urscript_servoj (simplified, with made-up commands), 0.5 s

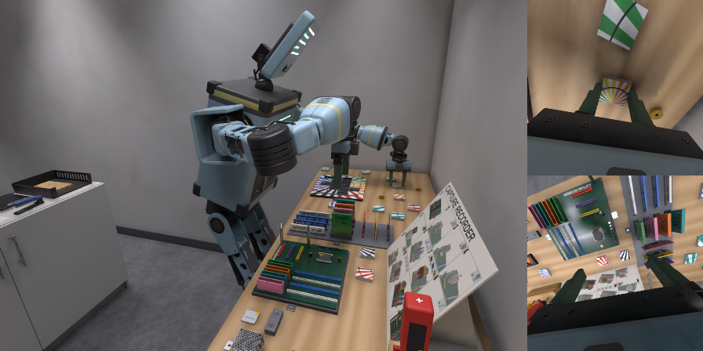R joints 112 45 -81 120 -81 99 -104, 396 -182 278, -1 0 -100, 0 100 0, 110. L joints 78 49 -69 56 76 -77 -77, 555 486 22, 1 0 -100, 99 14 1, 46. Torso joints 472. Base. Camera 547 -1048 602, -41 85 -34, 91 41 -6
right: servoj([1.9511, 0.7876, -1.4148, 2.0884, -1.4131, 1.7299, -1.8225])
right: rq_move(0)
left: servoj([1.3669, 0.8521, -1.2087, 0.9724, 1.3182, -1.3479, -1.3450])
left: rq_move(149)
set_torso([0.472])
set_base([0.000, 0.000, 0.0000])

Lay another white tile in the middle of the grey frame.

right: servoj([1.9513, 0.7878, -1.4146, 2.0903, -1.4127, 1.7299, -1.8209])
left: servoj([1.3670, 0.9436, -1.2010, 1.1528, 1.3255, -1.3973, -1.3739])
left: rq_move(170)
